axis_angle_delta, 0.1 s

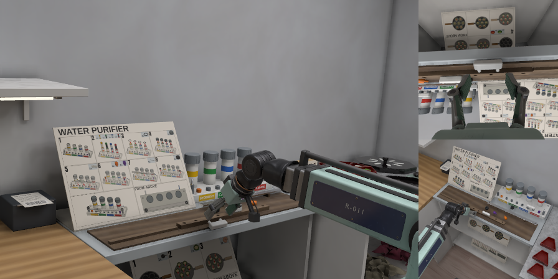R 678 42 47, 65 -1 -76, 2 100 0, 70. Base. Camera -327 943 495, 75 -64 -17, -64 -77 6

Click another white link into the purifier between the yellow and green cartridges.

position: 0.0 0.0 -1.9; rotation: 0.00 0.00 1.00 1.0
base: 0.0 0.0 0.0
